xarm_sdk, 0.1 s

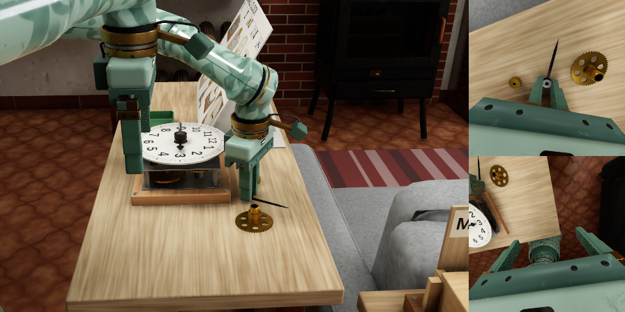R 456 -133 1001, 0 0 -100, 0 -100 0, 110. L 625 81 795, 0 1 -100, -49 -87 -1, 16. Base. Camera 534 -768 1304, 7 89 -46, 100 -7 1
right.set_servo_cartesian([456.0, -133.3, 1001.5, 180.0, 0.1, 0.0])
right.set_gripper_position(850)
left.set_servo_cartesian([624.9, 80.8, 795.1, -179.5, 0.1, -29.6])
left.set_gripper_position(125)
base.move(0.0, 0.0, 0.0)

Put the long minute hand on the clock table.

right.set_servo_cartesian([455.8, -133.7, 1001.9, 180.0, 0.1, 0.0])
right.set_gripper_position(541)
left.set_servo_cartesian([624.6, 80.4, 794.4, -179.5, 0.1, -29.6])
left.set_gripper_position(279)
base.move(0.2, -0.1, 0.0)
